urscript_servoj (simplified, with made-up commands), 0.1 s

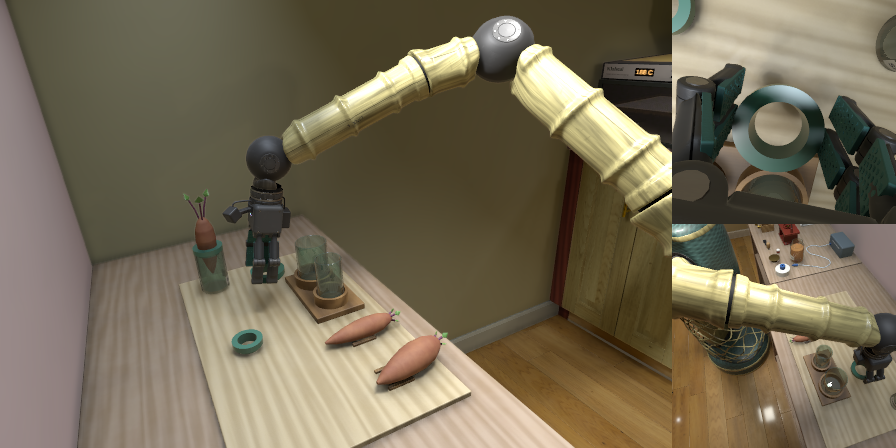R joints 138 31 26 86 138 56 -9, 870 -308 96, 18 10 -98, 49 -87 0, 71. Torso joints 478. Camera 536 457 532, 20 -90 -39, -98 -18 -7
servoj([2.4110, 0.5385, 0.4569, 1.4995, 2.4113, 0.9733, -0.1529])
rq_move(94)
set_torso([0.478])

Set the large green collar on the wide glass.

servoj([2.4821, 0.5245, 0.4257, 1.4984, 2.4428, 1.0149, -0.0686])
rq_move(108)
